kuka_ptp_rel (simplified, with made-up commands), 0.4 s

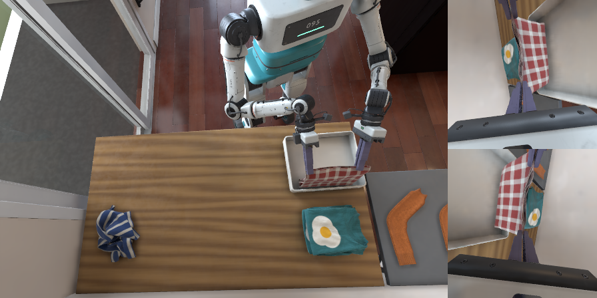R joints 27 13 -36 117 -10 -95 -41, 562 -146 965, 77 -12 -63, 60 -19 78, 4. L joints 40 18 -42 102 24 -69 -62, 618 32 966, 70 -35 -62, -60 19 -78, 4. Torso joints 397. Base. Camera 656 -465 1899, -30 5 -95, 36 93 -7

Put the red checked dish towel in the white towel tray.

R: PTP_REL {A1 -2.34, A2 -0.29, A3 -1.00, A4 1.67, A5 -0.40, A6 -1.65, A7 0.96}
R: GRIP(4.5)
L: PTP_REL {A1 -1.88, A2 1.47, A3 -0.31, A4 2.68, A5 0.76, A6 -2.24, A7 0.95}
L: GRIP(4.6)
